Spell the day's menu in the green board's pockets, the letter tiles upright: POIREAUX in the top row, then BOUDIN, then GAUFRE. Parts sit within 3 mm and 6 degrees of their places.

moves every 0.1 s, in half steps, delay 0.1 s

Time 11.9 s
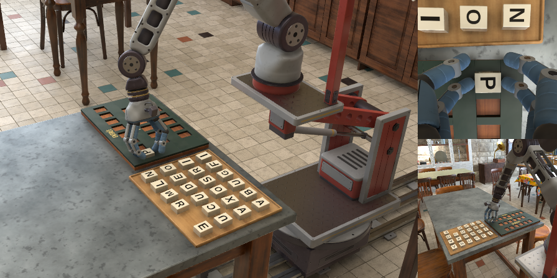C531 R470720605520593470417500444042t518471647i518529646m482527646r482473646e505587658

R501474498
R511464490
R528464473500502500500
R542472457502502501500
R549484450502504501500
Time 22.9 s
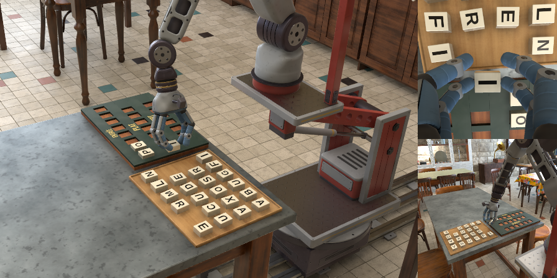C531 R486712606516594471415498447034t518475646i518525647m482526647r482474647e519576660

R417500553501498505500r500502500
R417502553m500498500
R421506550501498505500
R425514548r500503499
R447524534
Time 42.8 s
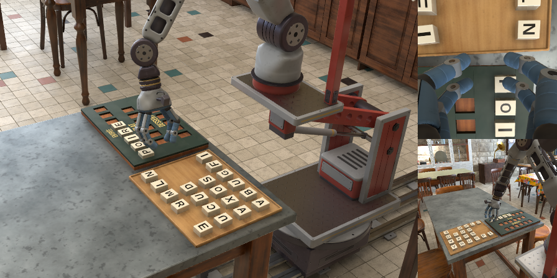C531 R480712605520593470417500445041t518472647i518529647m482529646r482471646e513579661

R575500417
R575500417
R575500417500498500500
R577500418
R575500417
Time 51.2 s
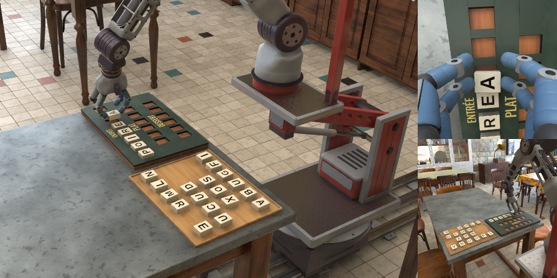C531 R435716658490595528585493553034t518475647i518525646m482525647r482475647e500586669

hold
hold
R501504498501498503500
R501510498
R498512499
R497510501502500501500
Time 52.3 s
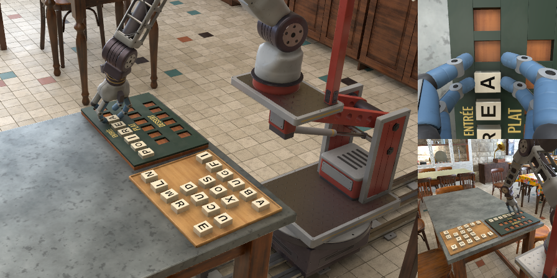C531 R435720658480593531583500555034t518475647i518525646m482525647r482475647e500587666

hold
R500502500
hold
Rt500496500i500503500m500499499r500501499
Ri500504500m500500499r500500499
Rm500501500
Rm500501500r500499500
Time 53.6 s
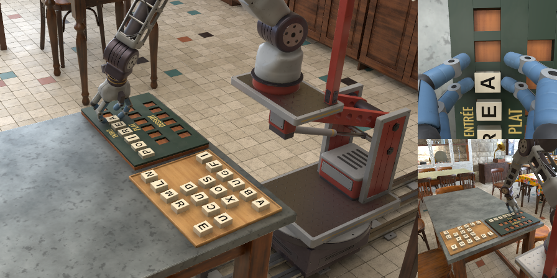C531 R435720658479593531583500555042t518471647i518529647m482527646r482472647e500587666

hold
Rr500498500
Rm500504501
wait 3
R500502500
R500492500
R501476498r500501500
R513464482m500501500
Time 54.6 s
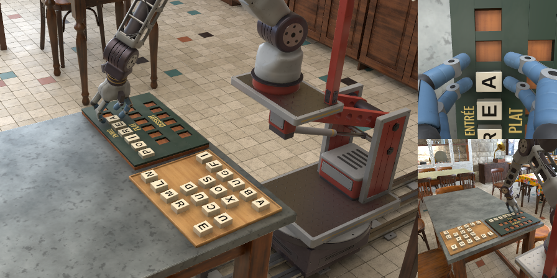C531 R435719658479593531583500555042t518471647i518529647m482531647r482470647e500587666

R531462456m500498500
R551470430
R563484414498500499500
R569496404499502497500
R570500402
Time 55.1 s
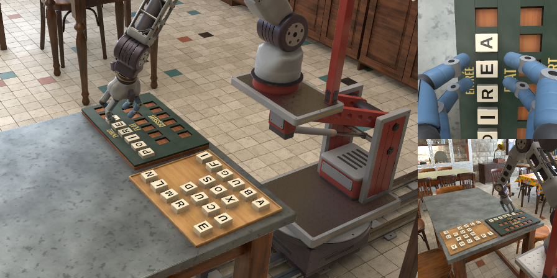C531 R446712644479593531583501555042t518471647i518529647m482529647r482471647e509582662

R570500402
R572500403498500499500
R573500402
R572500403498502499500
R570502402
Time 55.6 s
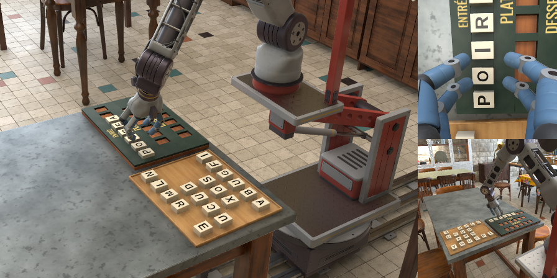C531 R464712619480593531584500555042t518471647i518529647m482529647r482471647e518583649

R569502404498502499500
R570500402
R572500403
R572502403498500499500
R569500404
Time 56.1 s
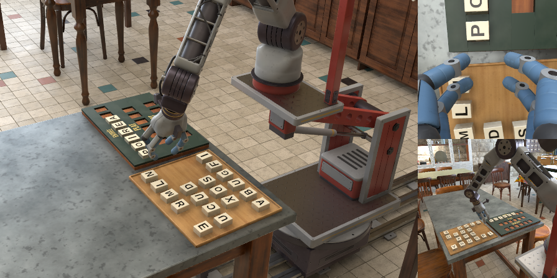C531 R482712595480593531585500553042t518471647i518529647m482529647r482471647e528587636

R570500402497502498500
R570502402
R569504408
R561510418
R548518435
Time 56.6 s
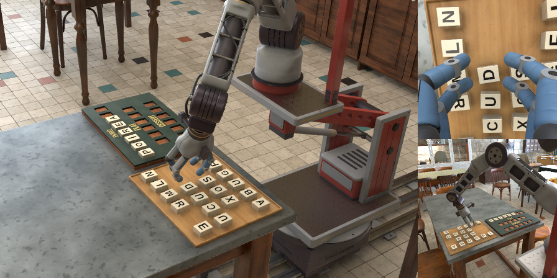C531 R500713571481594529585500553042t518471647i518529647m482529647r482471647e537595624

R529528459499502497500
R514524480
R504514493
hold
hold
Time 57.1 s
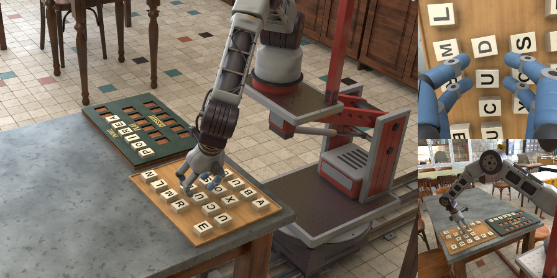C531 R505717563483594529585500552042t518471647i518529647m482529647r482471647e540602617

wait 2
R500508500
R500518500
R500526500
R500524500
R500516500
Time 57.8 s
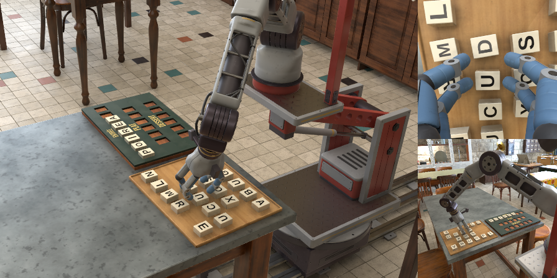C531 R505720563483594529585500552042t518471647i518529647m482529647r482471647e540604616

hold
hold
hold
Rt500504500i500497500m500496500r500503500
Rt500503499i500496499m500495499r500504499
Rt500507498i500490498m500489497r500510498
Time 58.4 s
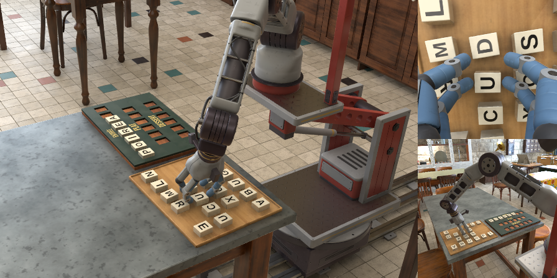C531 R505722563483594529585500552039t518473647i518528647m482527647r482473647e540605616

Rt500501500i500498500m500499500r500502500
Rt500502500i500498500m500495499r500504499
Rt500498501i500503501m500500501r500501500
R500488500
R500468500
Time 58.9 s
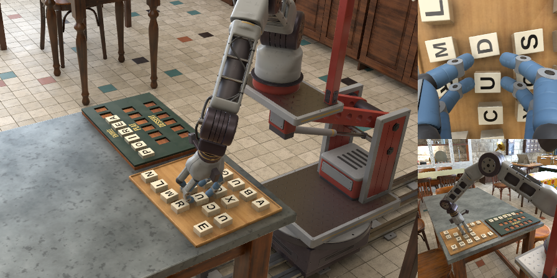C531 R505722563483594529585500552032t518476646i518524646m482526647r482474646e540605616

R490454513m500499499
R472452539m500498499r500501500
R451462566
R438478584499500497500r500502500
R432492594m500498499
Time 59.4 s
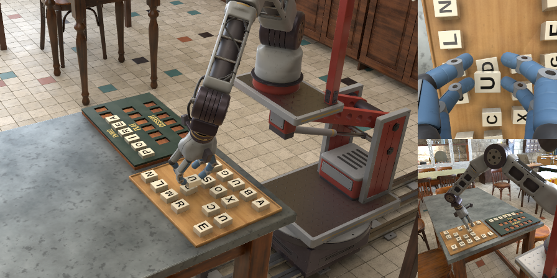C531 R498712572483594529585500552034t518475646i518525646m482526647r482474647e538596622

R429498600501498498500
R429500600
R429500600501498498500m500498500
R428498597r500503500
R428500597
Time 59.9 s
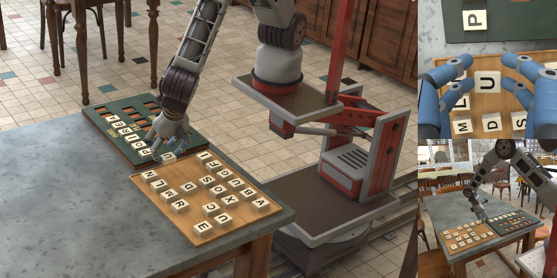C531 R481712597484595529585498553034t518475646i518525646m482526646r482474647e528588635

R428500597501500498500
R429500600m500497499
R430500598499500497500
R430500598r500503499
R427500598500498500500
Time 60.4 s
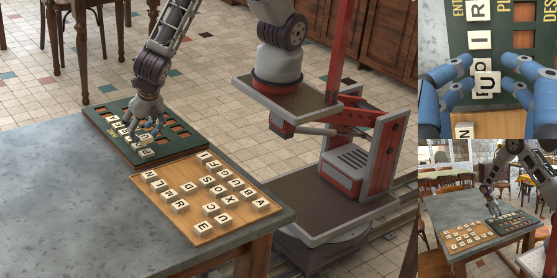C531 R463712621486595528585496553034t518475646i518525646m482526646r482474647e518583649

R430500598500498500500m500497500
R430500598501498498500
R428498597
R427498598m500496499
R430500598500500500500r500503499
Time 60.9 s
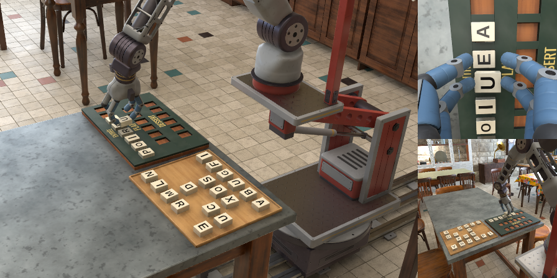C531 R444712646487595528584495554034t518475646i518525646m482526647r482475647e508583662

R433504593501500498500
R438510584501498498500
R452518565
R471526541m500496499r500503499
R486524520500500500500
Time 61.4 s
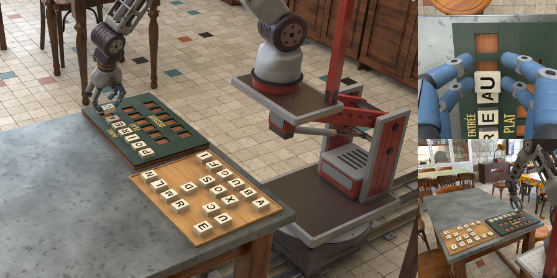C531 R430715666488595528583494555034t518475646i518525646m482526647r482474647e498586673

hold
hold
Rr500504499
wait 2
R502504501
R503508499499498497500
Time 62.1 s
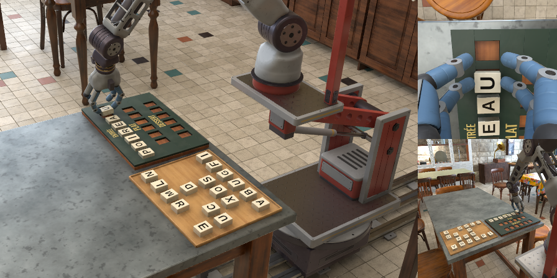C531 R429717668488595528583494555034t518475646i518525646m482525647r482474647e496588674

R500510500
R497510501502500501500
R502510501505500510500
R507510497506500517500
R507506497504500516500
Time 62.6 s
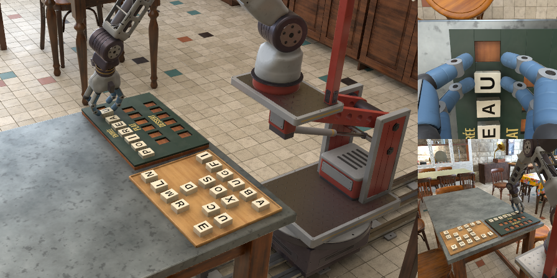C531 R429719668487595529583495555034t518475646i518525646m482525647r482474647e495589673

hold
Rr500504499
hold
Rr500505499
Rt500496500i500504500m500500499r500501499
Rm500501499r500500499
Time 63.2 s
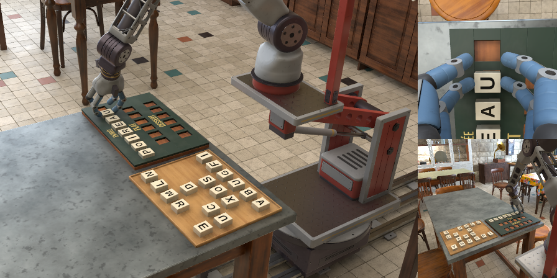C531 R429720668480593531583500555034t518475646i518525646m482525647r482474646e497588672

Rr500499499
Rm500501500r500499500
Rm500501500r500499500
Rm500502501r500498501
R501490498
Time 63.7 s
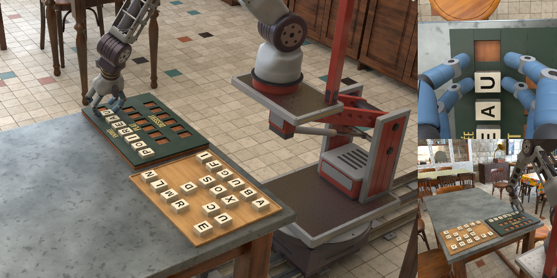C531 R429720668480593531583500555042t518471646i518529646m482527646r482473646e497588672

R501474498
R515462483r500499500
R535462461
R558474434
R572486419498502499500
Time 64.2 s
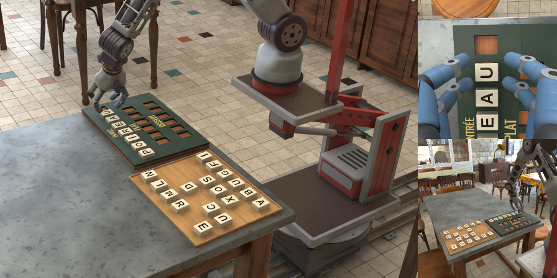C531 R432714664480593531583500555042t518471646i518529646m482529647r482471647e501584671

R580496410
R581498408
R581502408
R581500411498502499500
R581502411
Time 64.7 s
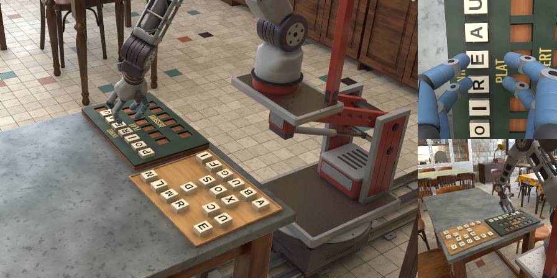C531 R452712643480593530584500555042t518471646i518529646m482529647r482471647e512580660

R580500410498502499500
R581502408
R581500408499502497500
R581500408
R580500410498502499500
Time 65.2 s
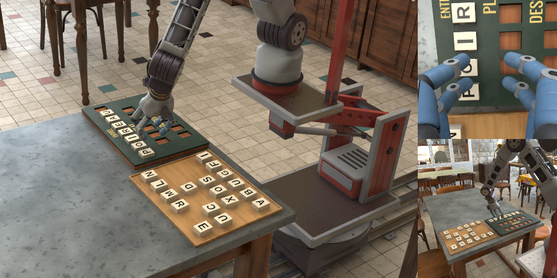C531 R472712620481593530585500553042t518471646i518529646m482529647r482471647e523581648

R580500410
R581500411498502499500
R581500408
R581500408
R580502410500502500500
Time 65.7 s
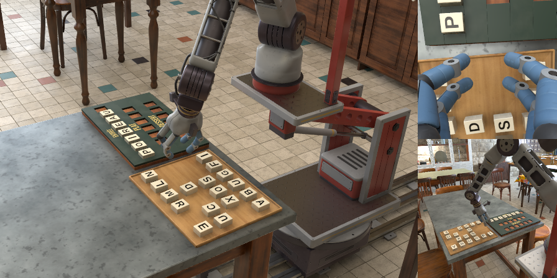C531 R493712597481594530585500552042t518471646i518529646m482529647r482471647e534584636

R580500410498502499500
R581502411
R580500410498502499500
R576506415
R568510422
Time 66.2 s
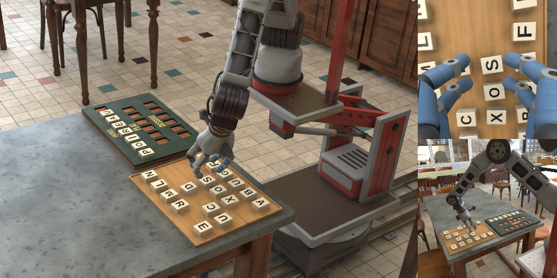C531 R513712575482594530586500551042t518471646i518529646m482529647r482471647e545591624

R553518439498502499500
R534526462
R515524483
R504514493
R501504498
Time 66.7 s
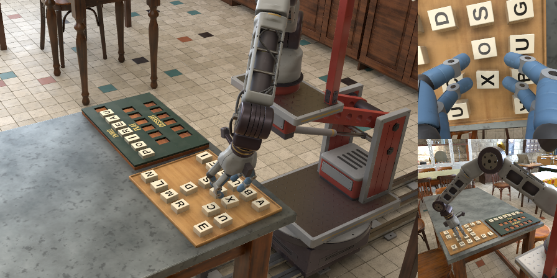C531 R525717562483594530587500550042t518471646i518529646m482529647r482471647e551600616

hold
hold
R500508500
R500516500
R500524500
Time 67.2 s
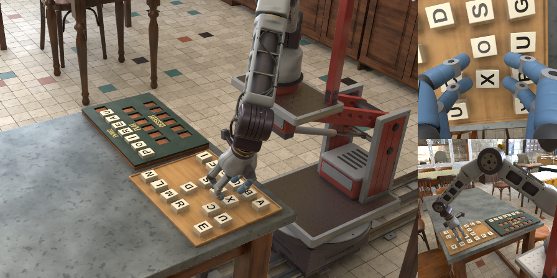C531 R525718561483594529587500550042t518471646i518529646m482529647r482471647e551600616

R500524500
R500518500
hold
hold
hold
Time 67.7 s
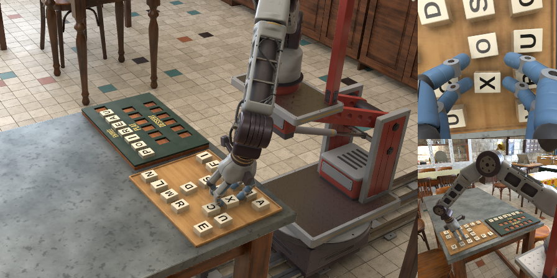C531 R525722561483594529587500550042t518471646i518529646m482529647r482471647e550603614

Rt500503500i500497500m500497500r500503500
Rt500502499m500496499r500504499
Rt500506499i500491498m500490498r500509498
Rt500502500i500498500m500499500r500502500
Ri500497499m500496499r500504499
Rt500504499i500493498m500490497r500510498
Rt500500501i500502501m500499500r500501500
